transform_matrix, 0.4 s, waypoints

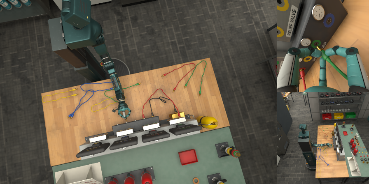R 135 -576 46, 1 -87 -50, 0 50 -87, 15, tips 0 -13 134, 14 8 136, -15 9 136. Base. Camera 253 -566 1482, 3 14 -99, 98 -21 0
matrix: -1.000 0.003 0.013 0.135 -0.010 0.496 -0.868 -0.576 -0.010 -0.868 -0.496 0.046; gripper: 0.015; thumb: 0.000 -0.013 0.134; index: 0.014 0.008 0.136; middle: -0.015 0.009 0.136
base: 0.000 0.000 0.000

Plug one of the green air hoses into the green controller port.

matrix: -1.000 0.002 0.013 0.136 -0.010 0.503 -0.864 -0.577 -0.009 -0.864 -0.503 0.043; gripper: 0.000; thumb: 0.000 -0.011 0.133; index: -0.003 0.005 0.124; middle: 0.002 0.005 0.124
